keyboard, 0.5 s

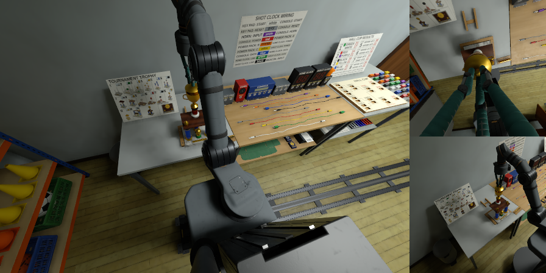R -59 397 583, 0 100 0, 71 0 70, 17. Base. Head -17 56. Camera 1564, 0 83 56, 100 0 0

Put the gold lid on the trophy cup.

> f12 x4
